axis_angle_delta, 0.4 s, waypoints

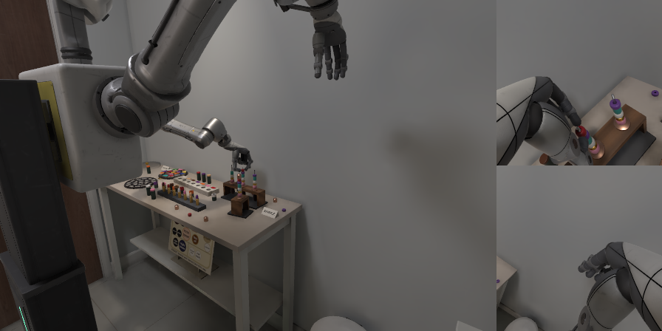R 500 -455 1337, 0 0 -100, 100 0 0, 104, tips 9 -10 133, 25 112 135, 7 113 135, -11 113 131. L 650 -21 946, -6 -16 -98, -94 34 0, 8, tips 17 -33 122, 18 -69 124, 7 -47 73, -11 -45 66. Base. Camera -230 -766 1298, 75 60 -27, 62 -78 -2

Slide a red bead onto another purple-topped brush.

right rotation: -0.97 -0.21 -0.09 0.1
left position: 0.0 0.0 0.3; gripper: 1.3; thumb: -0.1 0.2 0.0; index: -0.1 -0.2 0.0; middle: 0.0 0.0 0.7; ring: 0.0 0.1 0.6
base: 0.0 0.0 0.0
